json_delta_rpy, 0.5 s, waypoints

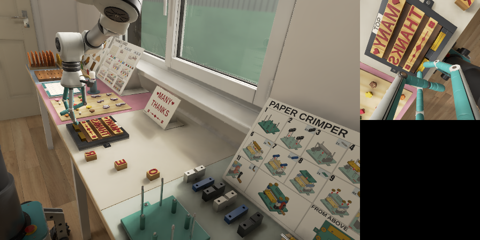R 327 15 55, 0 0 -100, -100 0 0, 44, tips 0 53 154, 14 8 199, -14 8 199. Base. Camera 140 -860 495, 56 70 -44, 80 -59 9

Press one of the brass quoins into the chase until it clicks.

{"arm": {"position": {"x": -1.0, "y": -0.7, "z": -15.9}, "index": {"index_x": -0.5, "index_y": -0.1, "index_z": -0.1}, "middle": {"middle_x": 0.2, "middle_y": -0.3, "middle_z": -0.2}}, "base": {"forward": 0.1, "left": -0.1, "turn_left": 0.0}}
